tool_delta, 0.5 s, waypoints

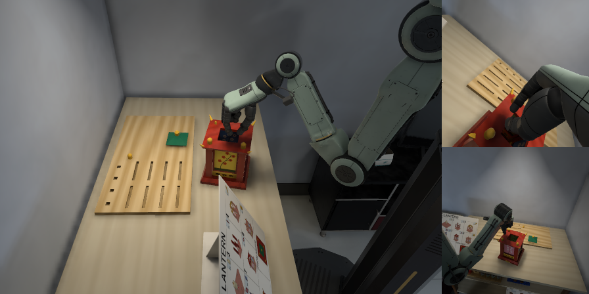R 65 604 773, -8 100 2, -99 -8 -9, 3, tips 19 39 148, 22 71 151, 8 53 84, -13 49 75. Base. Camera 846, 2 66 75, 100 -3 0

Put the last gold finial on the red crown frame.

R435685529505485499515t500490500i498511499m500500505r500499505 B500500500
